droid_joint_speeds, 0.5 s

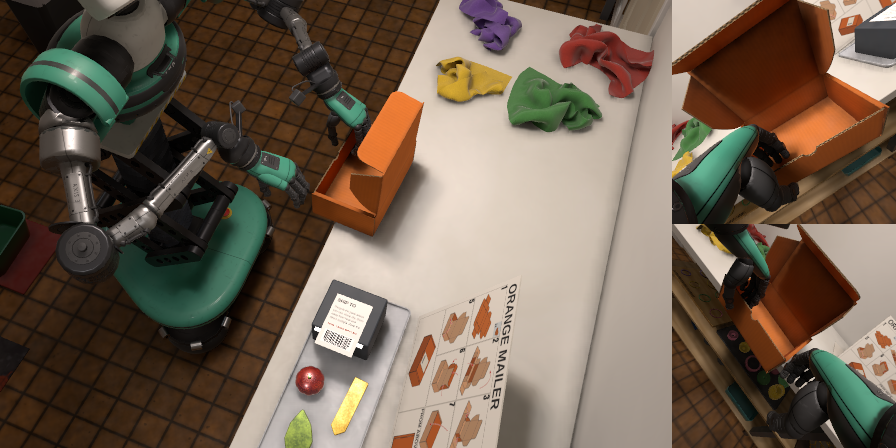R joints 66 59 -67 137 42 -79 56, 431 -117 888, 3 -4 -100, 96 29 2, 50, tips 15 15 125, 21 80 125, 4 80 126, -12 81 122, -28 83 109. L joints 48 37 -47 117 32 -82 52, 511 73 863, -1 -14 -99, -99 10 0, 37, tips 15 -21 125, 21 -72 126, 4 -73 126, -12 -73 121, -27 -76 109. Torso joints 213. Base. Camera 819 -864 2073, -18 51 -84, 94 34 0

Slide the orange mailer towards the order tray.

[0.00, 0.00, 0.00, 0.01, 0.00, 0.00, 0.00, 0.46, 0.000, 0.000, 0.000, 0.000, 0.000, 0.000, 0.000, 0.000, 0.000, 0.000, 0.000, 0.000, 0.000, 0.000, 0.000, -0.01, 0.00, 0.00, 0.00, -0.01, 0.01, 0.00, 0.62, 0.000, 0.000, 0.000, 0.000, 0.000, 0.000, 0.000, 0.000, 0.000, 0.000, 0.000, 0.000, 0.000, 0.000, 0.000, 0.000, 0.000, 0.000, 0.000]
